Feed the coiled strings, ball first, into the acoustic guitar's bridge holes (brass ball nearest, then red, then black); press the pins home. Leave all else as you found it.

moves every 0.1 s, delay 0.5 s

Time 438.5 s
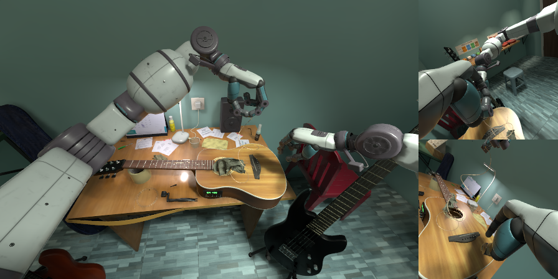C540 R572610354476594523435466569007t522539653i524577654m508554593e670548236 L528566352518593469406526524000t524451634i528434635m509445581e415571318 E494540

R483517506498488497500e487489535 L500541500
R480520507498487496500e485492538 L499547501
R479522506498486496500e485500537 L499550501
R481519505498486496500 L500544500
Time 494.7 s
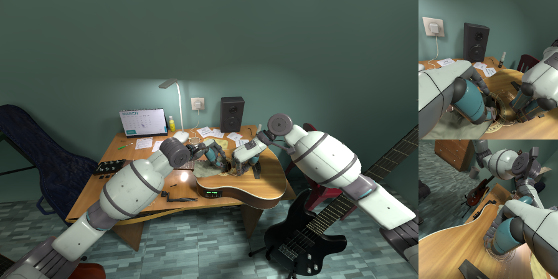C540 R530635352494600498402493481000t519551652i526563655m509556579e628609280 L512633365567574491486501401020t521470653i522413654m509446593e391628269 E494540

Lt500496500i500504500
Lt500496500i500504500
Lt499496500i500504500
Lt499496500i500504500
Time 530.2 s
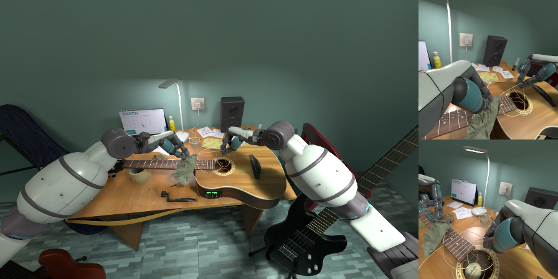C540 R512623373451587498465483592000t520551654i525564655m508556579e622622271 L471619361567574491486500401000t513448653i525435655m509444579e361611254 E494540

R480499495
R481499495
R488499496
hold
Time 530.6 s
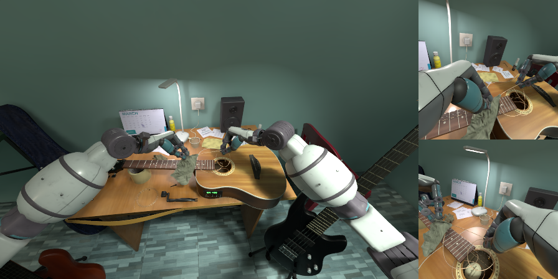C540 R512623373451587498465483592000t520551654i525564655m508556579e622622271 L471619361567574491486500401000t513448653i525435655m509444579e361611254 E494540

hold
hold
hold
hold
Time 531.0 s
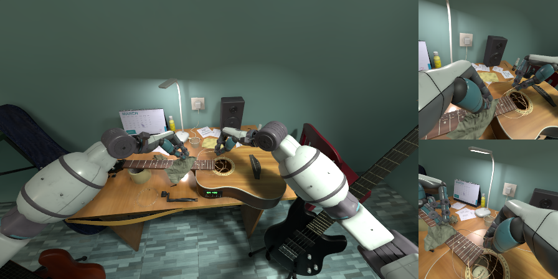C540 R505622371451587498465483592000t520551654i525564655m508556579e618624273 L471619361567574491486500401000t513448653i525435655m509444579e361611254 E494540

hold
hold
hold
hold
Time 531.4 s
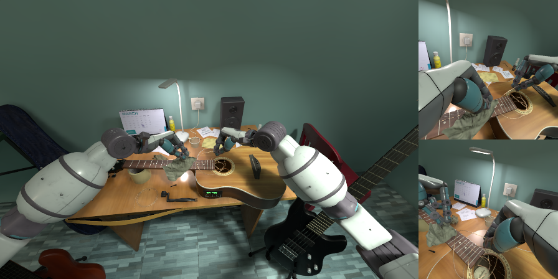C540 R505622370451587498465483592000t520551654i525564655m508556579e617625274 L471619361567574491486500401000t513448653i525435655m509444579e361611254 E494540

hold
hold
hold
hold
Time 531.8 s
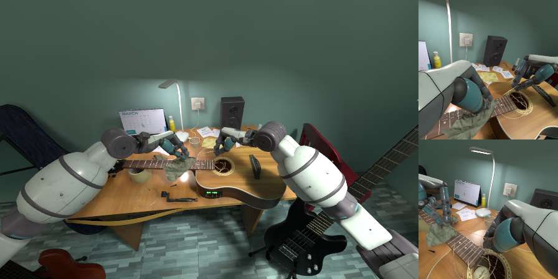C540 R505622371451587498465483592000t520551654i525564655m508556579e617625274 L471619361567574491486500401000t513448653i525435655m509444579e361611254 E494540

hold
hold
hold
hold
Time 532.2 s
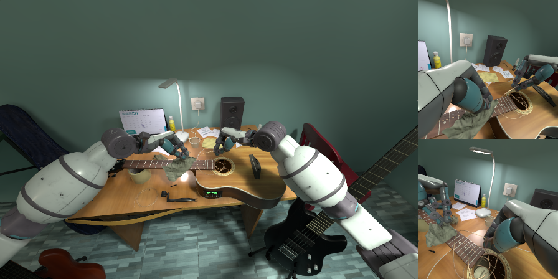C540 R505622371451587498465483592000t520551654i525564655m508556579e617625273 L471619361567574491486500401000t513448653i525435655m509444579e361611254 E494540

hold
R499501504502495502500 L497500504498506498500
R498502508503491503500 L493501508496512496500
R497502511504488504500 L490501511495515495500
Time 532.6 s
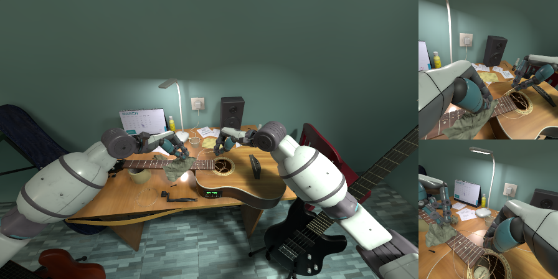C540 R505622371451587498465483592000t520551654i525564655m508556579e617625273 L471619361567574491486500401000t513448653i525435655m509444579e361611254 E494540

R497502510504488504500 L491501512495516495500
R497502509504488504500 L494502512495516495500
R497502508503488504500 L498502512495516495500
R496501509503488505500 L500504512495515495500
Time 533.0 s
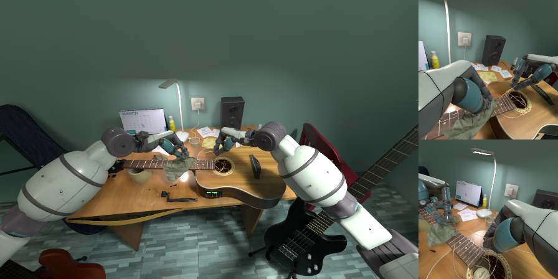C540 R504622372450586497461481590000t520551654i525564655m508556579e617625274 L470619362567573486481499402000t513448653i525435655m509444579e361611255 E494540

R495501509504488505500 L501504512495515495500
R494502509504489505500 L502505512495515495500
R494501508504489504500 L503505511495516495500
R495501508503488504500 L504505511496516495500
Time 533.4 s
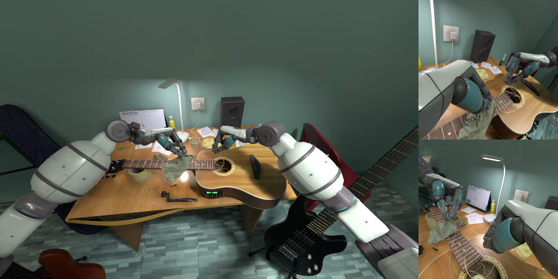C540 R503623375446584493448474581000t520551654i525564655m508556579e617623276 L467619365567566466460494409000t513448653i525435655m509444579e365609262 E494540

R494500508504488504500 L505505511496516495500
R493501507504488504500 L506505511495516495500
R493500507504488504500 L506506510495516496500
R493500507503488504500 L506506510495516496500
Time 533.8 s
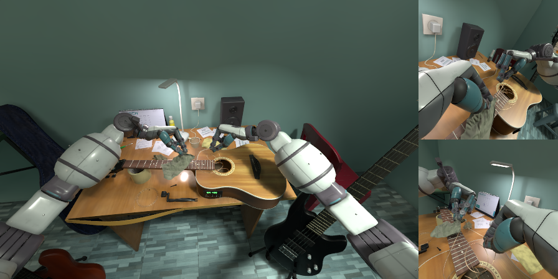C540 R501623378443581488439467572000t520550654i525564655m508556579e614623280 L467620369564559450443492418000t513448653i525435655m509444579e374610272 E494540

R493500506503489504500 L506505509496515496500
R495500504502493503500 L501503509497510497500
L494500508
L489499507
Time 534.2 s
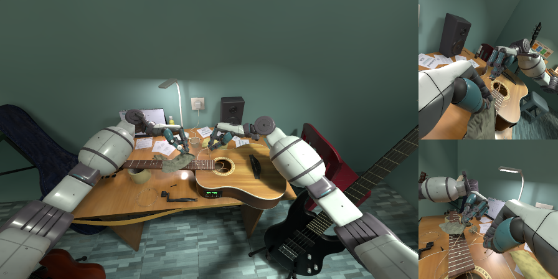C540 R498623381441579482429459557000t520551654i525564655m508556579e607623285 L469622373554550432424493435000t513448653i525435655m509444579e386608285 E494540

L489498506
L493500505
hold
hold
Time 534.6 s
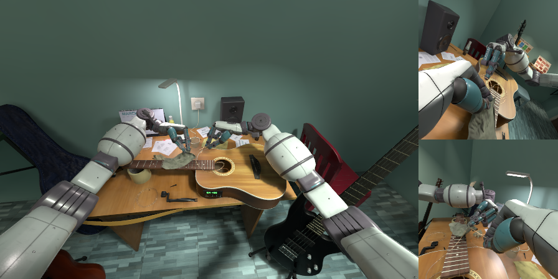C540 R496623382440576478424454546000t520551654i525564655m508556579e600624289 L470623375544543421414495449000t513448653i525435655m509444579e399604297 E494540

hold
hold
hold
hold
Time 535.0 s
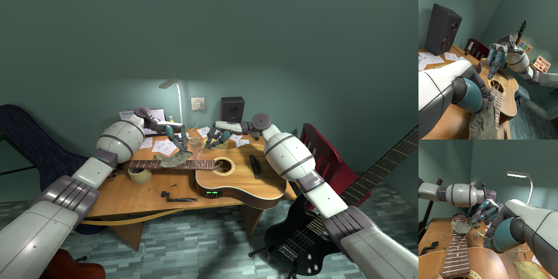C540 R496623383440576478424454546000t520551654i525564655m508556579e600624290 L466623378544543421414494449000t513448653i525435655m509444579e401601299 E494540

L500500500
hold
hold
hold
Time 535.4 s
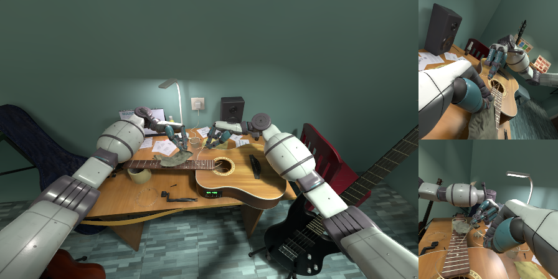C540 R496623383439576478424454546000t520551654i525564655m508556579e600624290 L466623378544543421414494449000t513448653i525435655m509444579e401601299 E494540

hold
hold
hold
hold
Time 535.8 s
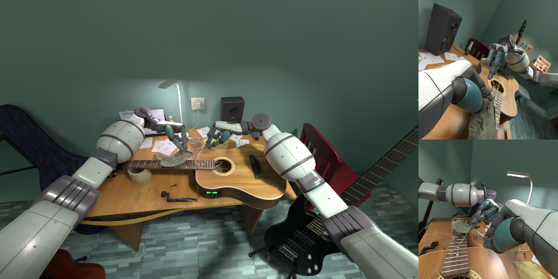C540 R496623383439576478424454546000t520551654i525564655m508556579e600624290 L466623378544543421414494449000t513448653i525435655m509444579e401601299 E494540

hold
hold
hold
L500499499501499501500
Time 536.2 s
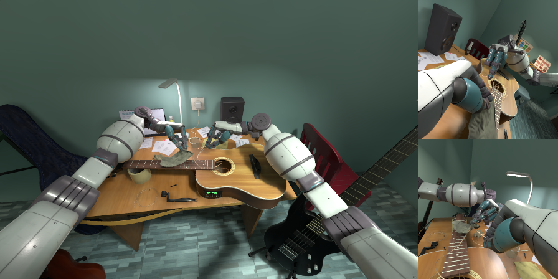C540 R496623383439576478424454546000t520551654i525564655m508556579e600624290 L466623378544543421414494449000t513448653i525435655m509444579e401601299 E494540

L501497495504494503500e479506486
L503495491507488505500e465512473
L503494487509485506500e459515465
L504493486510484506500e462514465
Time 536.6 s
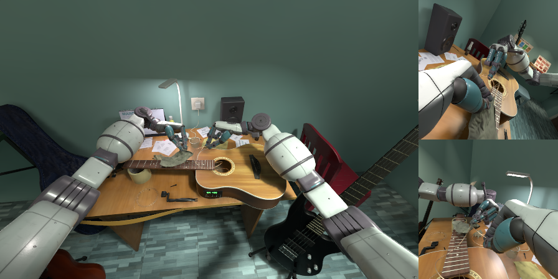C540 R496623383439576478424454546000t520551654i525564655m508556579e600624290 L466623378544543421414494449000t513448653i525435655m509444579e401601299 E494540

L505494487510484506500e464511465
L506494487510484506500
L506494486510484506500
L506494485510484506500
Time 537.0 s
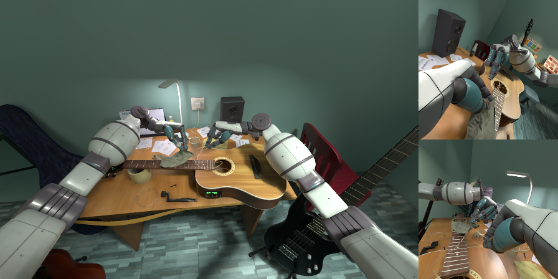C540 R496623383439576477424454546000t520551654i525564655m508556579e600624289 L467622376549551429420493440000t513448653i525435655m509444579e394603294 E494540

L506495483510485506500
L507495482509485506500
L508494481509485506500
L509495480510485505500
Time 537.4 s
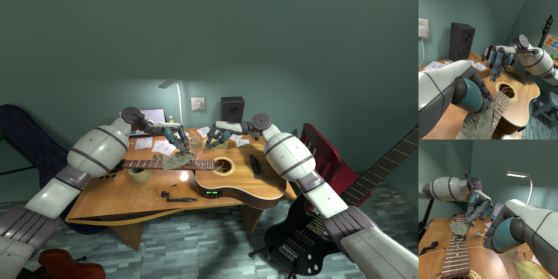C540 R496623382439576477424454546000t520551654i525564655m508556579e600624290 L469620372556565448435496424000t513448653i525435655m509444579e380607281 E494540

L509495480509485505500
L509497481508484505500
L509497483506483504500
L510499484504482503500
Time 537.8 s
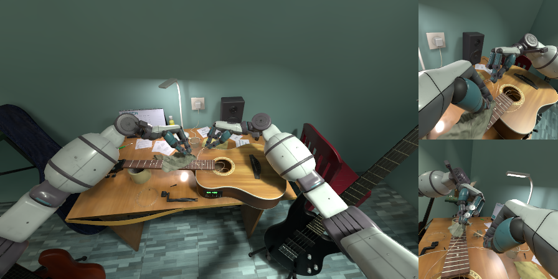C540 R496623383439576478424454546000t520551654i525564655m508556579e600624290 L472619366558575470453501412000t513448653i525435655m509444579e369607269 E494540

L509499485504482503500
L510498486504482504500e511517493
L510498486504482504500e516520496
L509498487503482503500e519521499
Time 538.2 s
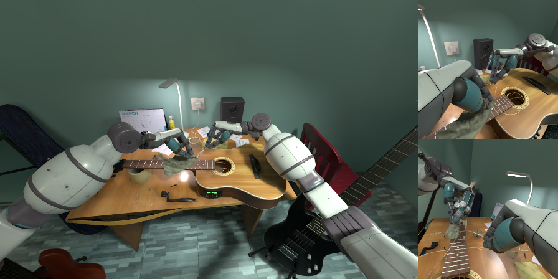C540 R496623383439576478424454546000t520551654i525564655m508556579e600624290 L476617360556582492473510404000t513448653i525435655m509444579e362608260 E494540

L506500492502488502500
hold
hold
hold
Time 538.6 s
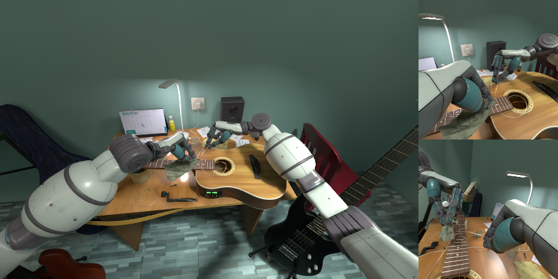C540 R496623383439576478424454546000t520551654i525564655m508556579e600624290 L479616355553584511497515401000t513448653i525435655m509444579e364614254 E494540

L500501500
hold
hold
hold
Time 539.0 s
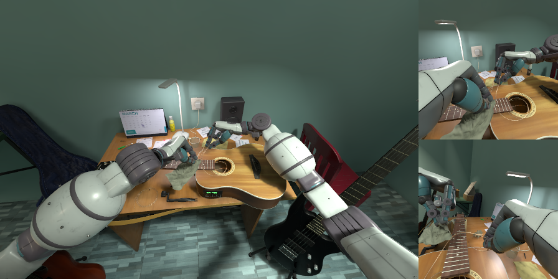C540 R496623383439576478424454546000t520551654i525564655m508556579e600624290 L481616352549585521510518402000t513448653i525435655m509444579e369620254 E494540

hold
hold
hold
hold
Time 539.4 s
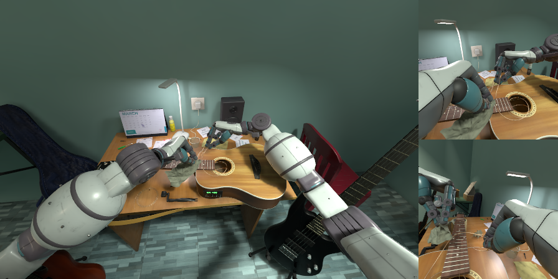C540 R496623383439576478424454546000t520551654i525564655m508556579e600624290 L481616352549585520510518402000t513448653i525435655m509444579e369620254 E494540

hold
hold
hold
hold
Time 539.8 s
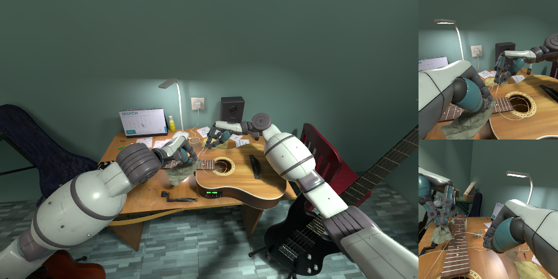C540 R496623383439576478424454546000t520551654i525564655m508556579e600624290 L481616352549585520510518402000t513448653i525435655m509444579e369620254 E494540

hold
hold
hold
hold
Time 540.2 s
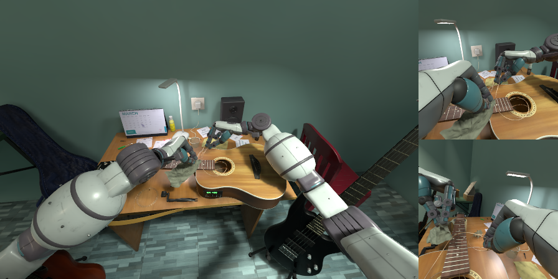C540 R496623383439576478424454546000t520551654i525564655m508556579e600624290 L481616352549585520510518402000t513448653i525435655m509444579e369620254 E494540

hold
hold
hold
hold
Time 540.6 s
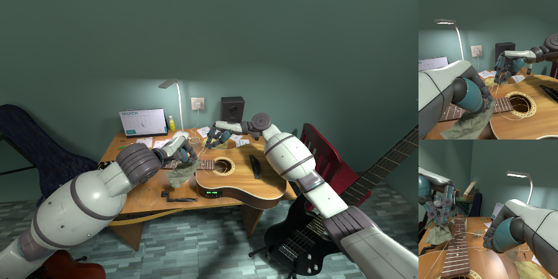C540 R496623383439576478424454546000t520551654i525564655m508556579e600624290 L481616352549585520510518402000t513448653i525435655m509444579e369620254 E494540

hold
hold
hold
hold
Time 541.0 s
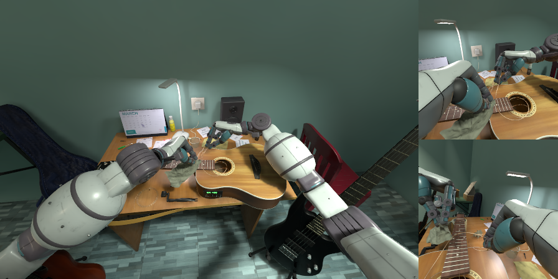C540 R496623383439576478424454546000t520551654i525564655m508556579e600624290 L481616352549585520510518402000t513448653i525435655m509444579e369620254 E494540

hold
R506496489504497497500 L497501503498502498500
R512492478509495494500 L493502506497505496500
R515489471512493492500 L490502508496506495500
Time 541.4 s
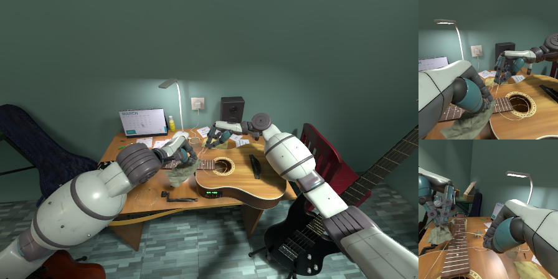C540 R496623383439576478424454546000t520551654i525564655m508556579e600624290 L481616352549585520510518402000t513448653i525435655m509444579e369620254 E494540

R514491470511493492500 L490502508496506495500
R512492471510493493500 L491502508496506495500
R510494472510493493500 L491503508496506495500
R507496472510493494500 L491503508495506495500
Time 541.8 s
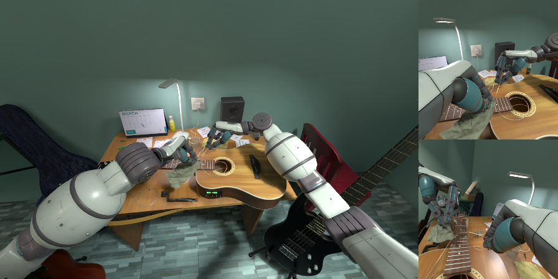C540 R497622380442579479422454543000t520551654i525564655m508556579e601623289 L480616353550585518508516402000t513448653i525435655m509444579e369619254 E494540

R505497471509493494500 L492502508496506495500
R504499471508494494500e518493489 L491502509496506495500
R503499471508494494500 L491502509496506495500
R503501472508494494500 L491503509496506495500
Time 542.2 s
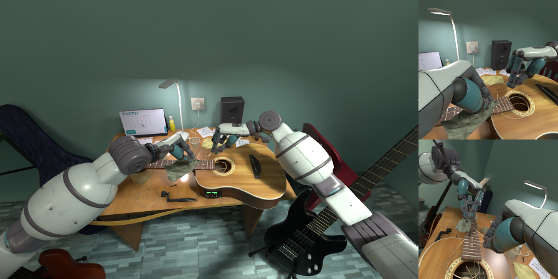C540 R503619369452587488415457529000t520551654i525564655m508556579e611621284 L477617356557582509501510401000t513448653i525435655m509444579e364615253 E494540

R503501474508494495500 L492503507496506495500
R505500482505496497500 L494502505
R508500490
R510500495
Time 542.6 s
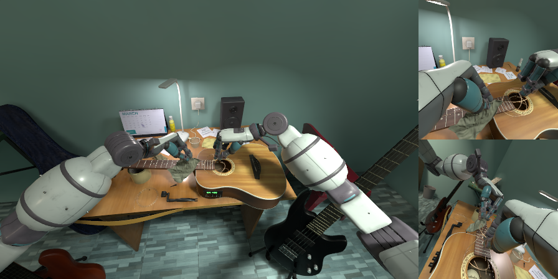C540 R506618359459591495410461517000t520551654i525564655m508556579e619619280 L475618358562578500493505400000t512448653i525436655m509444579e361611253 E494540

R511500497
R511501497
R510501497
R506500498
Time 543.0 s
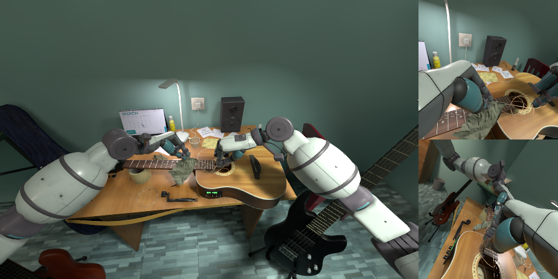C540 R508619349466594503406466506000t520551654i525564655m508556579e625617276 L472619361567574491486501401000t512448652i525436655m509444579e360609254 E494540

R503499499
hold
hold
hold
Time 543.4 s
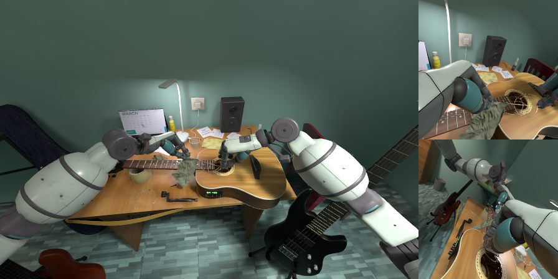C540 R511619348466594502406466506000t520551653i525564655m508556579e628616273 L472619361567574491486501401000t512448652i526437655m509444579e360609254 E494540

hold
hold
hold
hold
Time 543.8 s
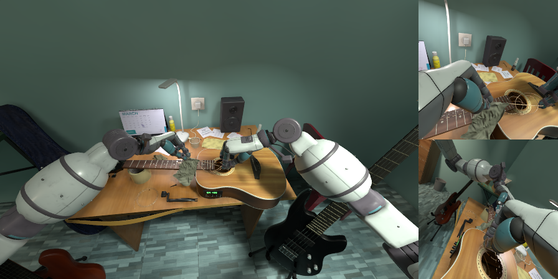C540 R513619347466594502406466507000t520551653i525565655m508556579e629616272 L472619360567574491486501401000t512448652i526438654m509444579e360609254 E494540

hold
hold
hold
hold
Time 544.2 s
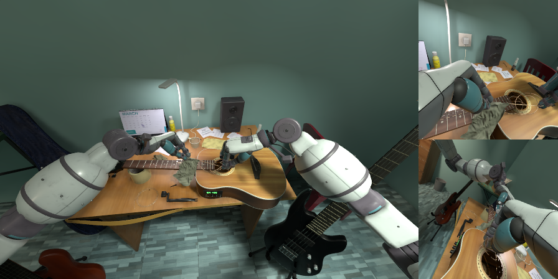C540 R513619347466594502406466507000t520551653i525565655m508556579e629616272 L472619360567574491486501401000t512448652i526438654m509444579e360609254 E494540

hold
hold
hold
hold
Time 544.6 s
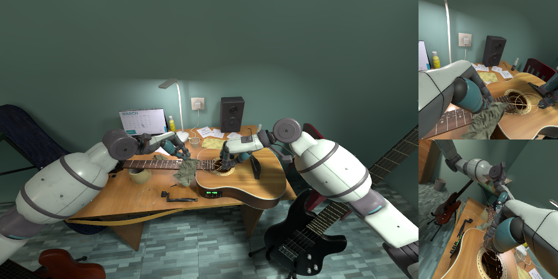C540 R513619347466594502406466507000t520551653i525565655m508556579e629616272 L472619360567574491486501401000t512448652i526438654m509444579e360609254 E494540

hold
hold
hold
hold
